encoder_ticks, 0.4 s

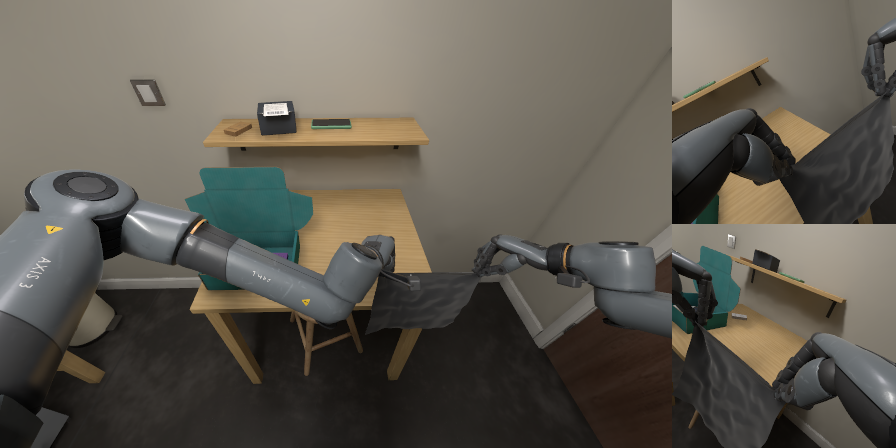R joints 40 109 -79 115 12 18 91, 501 -337 978, 8 39 -92, 92 32 22, 0, tips 16 40 124, 24 49 124, 6 52 127, -13 48 121. L joints 87 39 -102 119 19 -60 120, 500 -121 980, 15 -29 -95, -95 22 -22, 0, tips 13 -41 124, 24 -49 125, 6 -51 125, -13 -47 121. Torso joints 688. Base. Head 0 42. Camera 134 0 1450, 74 0 -67, 0 -100 0
2502,3289,1149,3356,2185,2257,3082,0,16,40,124,24,49,124,6,52,127,-13,48,121,3033,2496,883,3405,2259,1370,3413,0,13,-41,124,24,-49,125,6,-51,125,-13,-47,121,688,0,0,2048,2048,2526

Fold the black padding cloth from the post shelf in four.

2559,3217,1120,3266,2087,2270,3185,0,21,72,109,22,32,116,6,39,120,-13,48,121,3036,2487,876,3337,2269,1430,3398,0,21,-72,110,22,-31,116,6,-42,120,-13,-48,121,689,0,0,2048,2047,2526
